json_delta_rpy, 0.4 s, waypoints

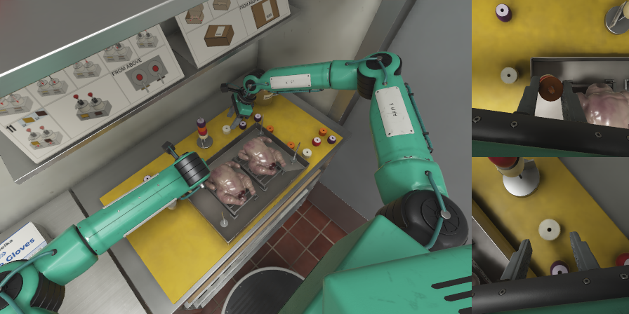R 693 -360 77, 22 36 -91, 86 -52 0, 54. L 576 -56 144, 42 -8 -91, -18 -98 0, 30. Base. Camera 212 73 856, 38 -36 -86, -69 -72 0

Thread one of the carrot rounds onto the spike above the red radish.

{"right": {"position": {"x": 1.0, "y": 0.6, "z": 0.9}, "rotation": {"roll": 0.0, "pitch": 0.0, "yaw": -0.6}}, "left": {"position": {"x": 1.4, "y": -1.4, "z": -18.0}, "rotation": {"roll": -0.2, "pitch": 0.1, "yaw": 0.1}, "grip": 0.38}}
